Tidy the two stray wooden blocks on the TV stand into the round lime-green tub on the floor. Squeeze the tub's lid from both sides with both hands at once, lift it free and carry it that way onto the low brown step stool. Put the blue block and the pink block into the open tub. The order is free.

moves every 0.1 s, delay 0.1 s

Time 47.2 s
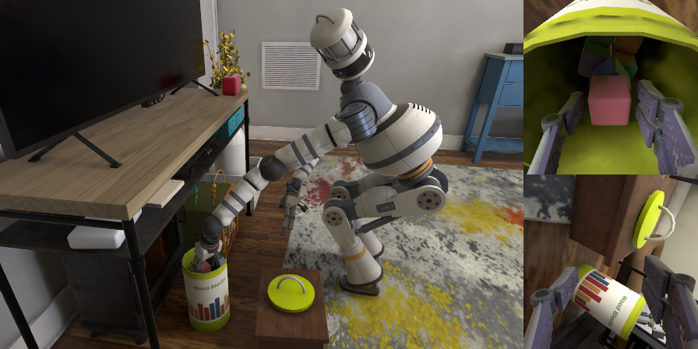C525 R524697536478548415521417448070e576624616 L445697478476594525428500431056e507602488

L508471492497501497500
L511463489496501496500e492474527
L515457487495502495500e494472528
L520454487495502495500e496471528
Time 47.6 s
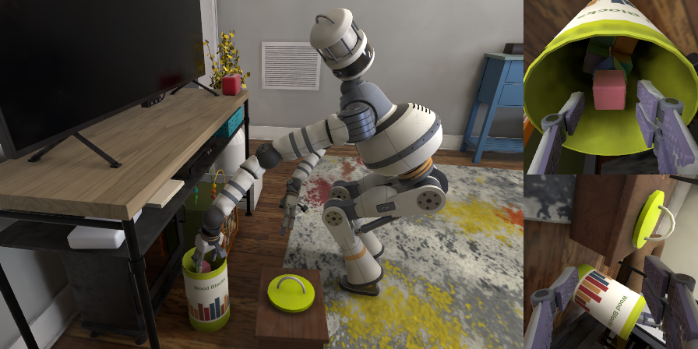C525 R524697536478548415521417448070e576624616 L448687475479595522427499432056e504594497

L525456488496502495500e497471526
L529459490e499473524
L526467493499501497500
L519477497
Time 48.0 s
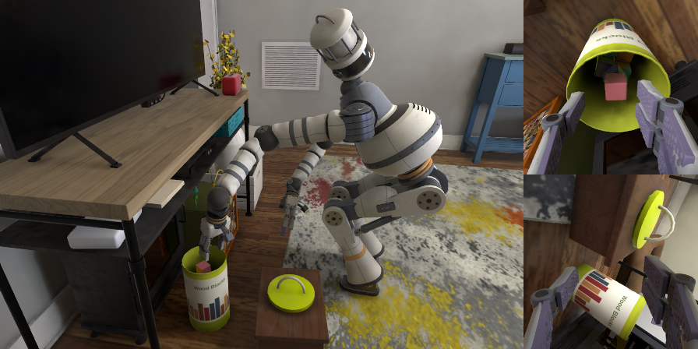C525 R524697536479548415521417448070e576624617 L457669470483597517425499433056e503583508

L512488498
L506495499
L502499500500500499500
hold
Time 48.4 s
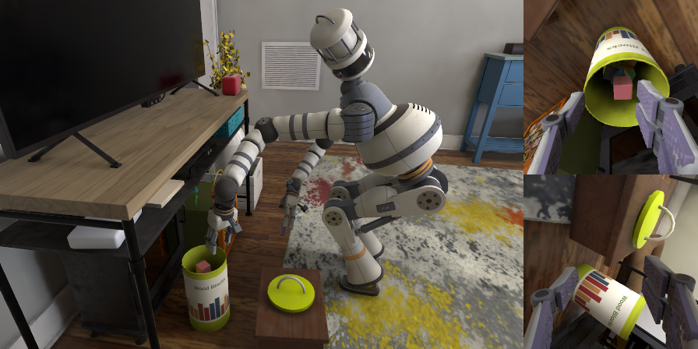C525 R524697536478548415521417448070e576624617 L462663469485597517425500434056e503578512

L500500500
hold
hold
hold
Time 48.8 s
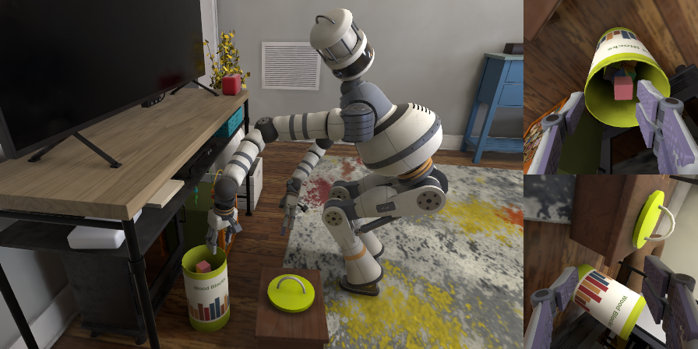C525 R524697536478548415521417448070e576624617 L463663469485597517425500434056e503578512

hold
hold
hold
hold
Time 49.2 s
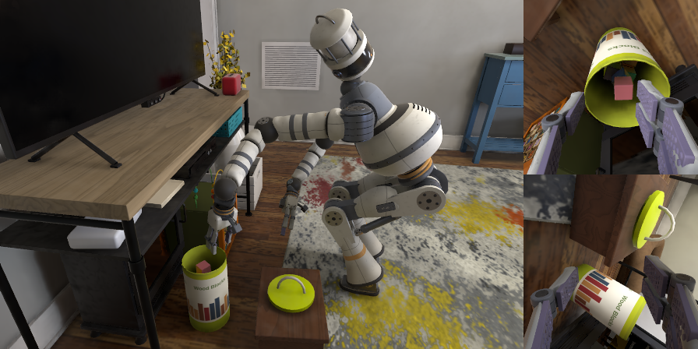C525 R524697536478548415521417448070e576624617 L463663469485597517425500434056e503578512

done
